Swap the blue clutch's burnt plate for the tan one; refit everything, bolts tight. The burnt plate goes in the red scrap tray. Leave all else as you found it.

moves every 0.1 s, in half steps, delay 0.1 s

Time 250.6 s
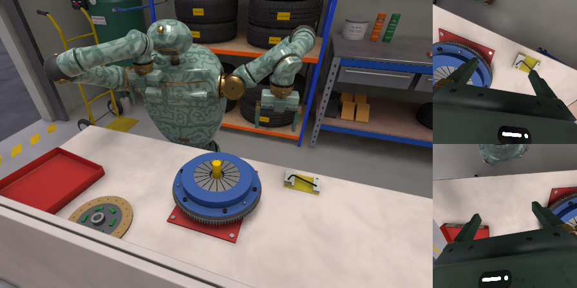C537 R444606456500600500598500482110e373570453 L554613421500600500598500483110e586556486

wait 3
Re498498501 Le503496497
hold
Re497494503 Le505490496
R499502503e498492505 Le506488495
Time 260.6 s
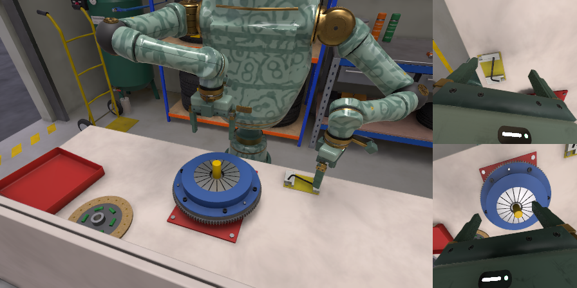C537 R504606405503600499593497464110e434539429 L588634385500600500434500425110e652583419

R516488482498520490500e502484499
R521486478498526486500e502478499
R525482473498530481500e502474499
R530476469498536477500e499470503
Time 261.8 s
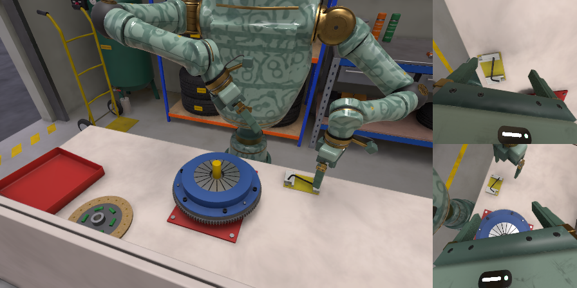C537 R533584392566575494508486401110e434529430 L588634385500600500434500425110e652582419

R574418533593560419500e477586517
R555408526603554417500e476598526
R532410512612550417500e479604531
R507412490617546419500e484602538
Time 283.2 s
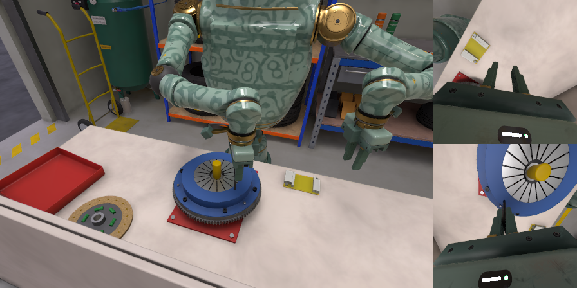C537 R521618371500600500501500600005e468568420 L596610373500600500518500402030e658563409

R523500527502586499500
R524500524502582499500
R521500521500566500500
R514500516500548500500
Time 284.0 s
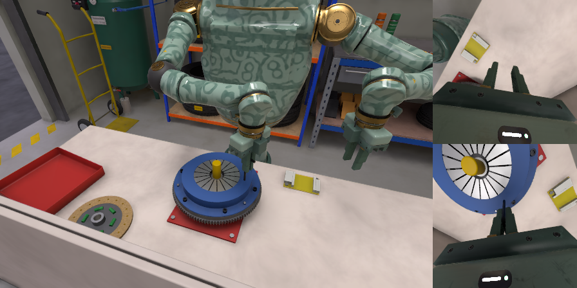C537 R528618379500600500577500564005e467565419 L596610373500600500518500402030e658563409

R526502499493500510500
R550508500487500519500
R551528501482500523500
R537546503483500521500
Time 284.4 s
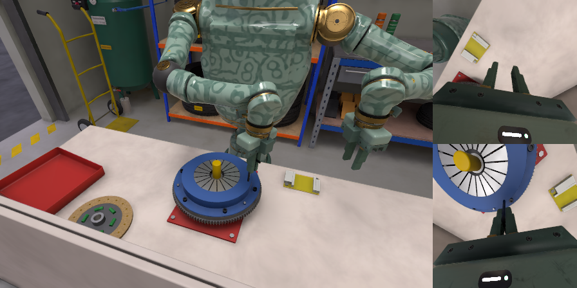C537 R533619379494600496576508564005e474564418 L596610373501600500518500402030e658563409

R517540503490500511500
R505522502
R504510505
R508504508
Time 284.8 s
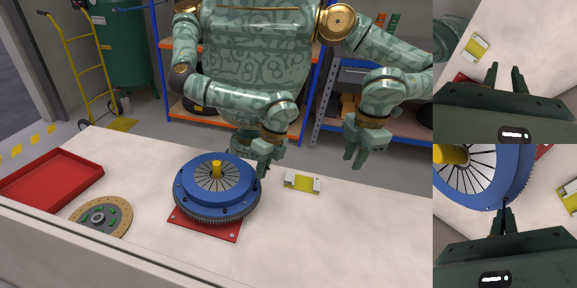C537 R538627379484598488575520563005e482567418 L596610373501600500518500402030e658563409

R503504503509500490500
R495502498517500479500
R491502495520500476500
R491502495517496479500
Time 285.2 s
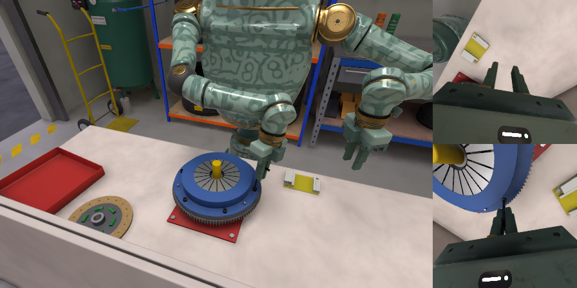C537 R538627379490599493576512564005e480568419 L596610373500600500518500402030e658563409

R495502498510484489500
R498500501505470496500
R500500504502462499500
R502500504500460500500
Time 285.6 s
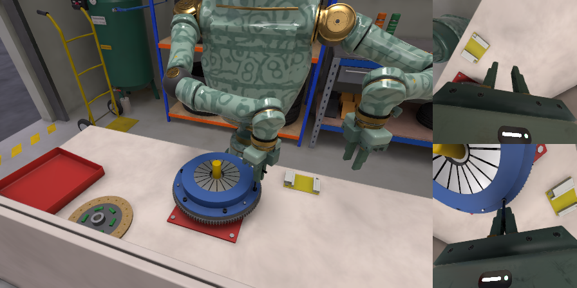C537 R537628378500600501569500572005e477570420 L596610373500600500518500402030e658563409

R500500504500460500500
R500500504500462500500
R499500503500476500500
hold
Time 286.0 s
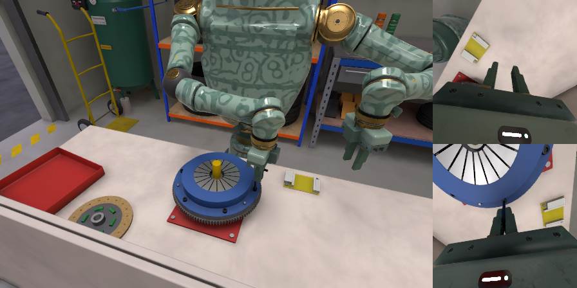C537 R537628379500600500545500589005e477571420 L596610373500600500518500402030e658563409

hold
R501500502501474502500
R502502504501444502500
R501502506500424500500
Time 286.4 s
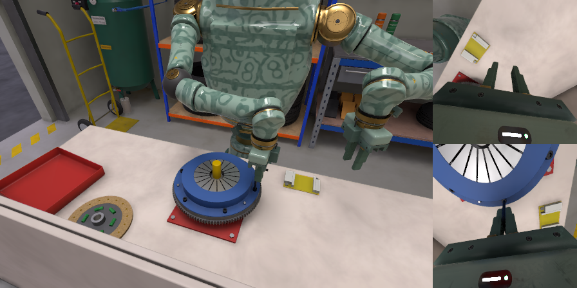C537 R537628379500600500535500594005e477571420 L596610373500600500518500402030e658563409

R501502506502420499500
R500498504502450499500
R499492503500488500500
R500474500500504500500
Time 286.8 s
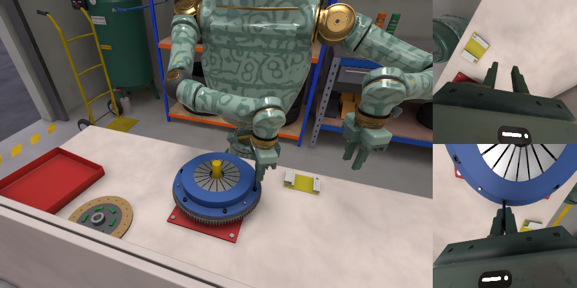C537 R537628380500600501487499599005e477572421 L596610373500600500518500402030e658563409

R498456505500508500500
R491452524500528500500
R480462544502552499500
R474478560502570499500
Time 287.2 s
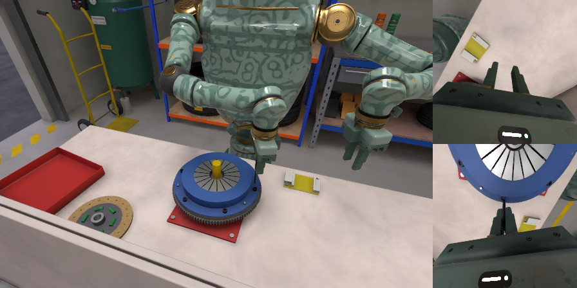C537 R537621382500600500497500600005e474568419 L596610373500600500518500402030e658563409

R469494568502580499500
R469500573502582499500
R470502570503578501500
R476502554503564501500e465490509
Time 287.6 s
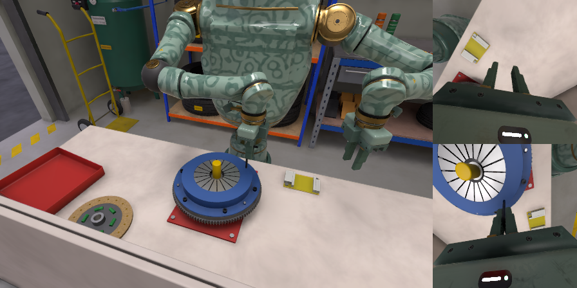C537 R530618395500600500550500587005e461564420 L596610373500600500518500402030e658563409

R484502538502546499500
R492500521502524499500
hold
hold
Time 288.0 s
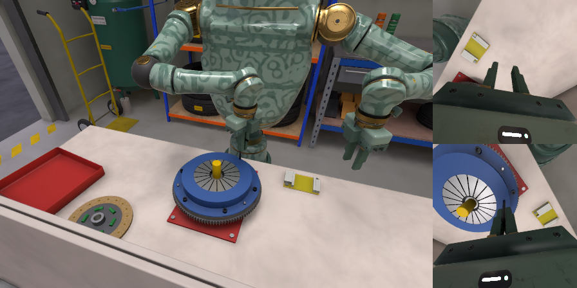C537 R526618403500600501576499565005e456562422 L596610373500600500518500402030e658563409

hold
R512502517507500490500
R521510528514500483500
R518530525517500479500
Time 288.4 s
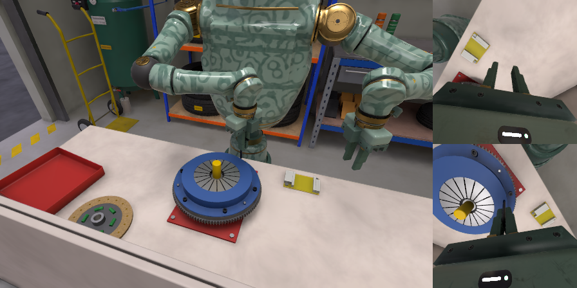C537 R528619405504600504576494564005e455563422 L596610373500600500518500402030e658563409

R508546514515500480500
R502540505510500487500
R499524503
R495510498
